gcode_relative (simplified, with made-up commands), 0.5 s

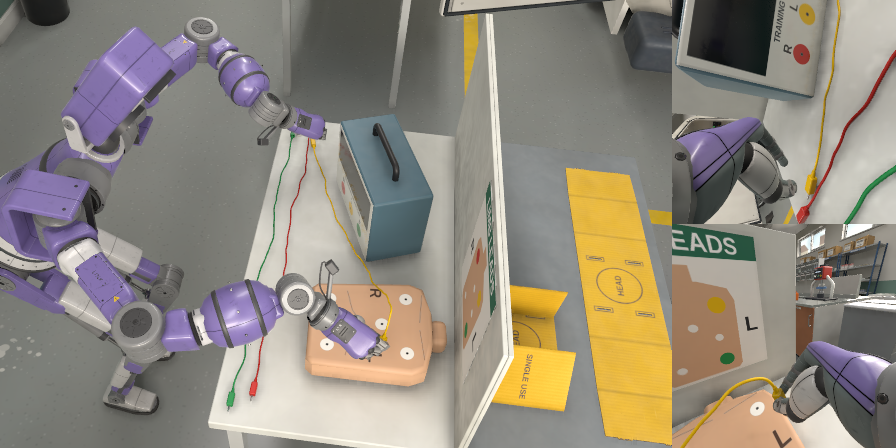R 763 -291 158, 49 35 -80, 69 -71 11, 1, tips 15 36 124, 16 58 125, 7 45 63, -10 43 56. L 523 394 67, 3 63 -78, -100 9 2, 12, tips 15 -28 124, 15 -66 126, 6 -43 74, -10 -40 66. Base. Camera 705 -997 1353, -5 64 -77, 99 13 5

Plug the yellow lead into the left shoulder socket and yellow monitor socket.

T1 G91 G1 X49.0 Y19.6 Z-26.0 A12.8 B-5.2 C-7.0 S0.5
T2 G91 G1 X5.6 Y20.2 Z-9.2 A-0.8 B-1.1 C6.3 S11.6
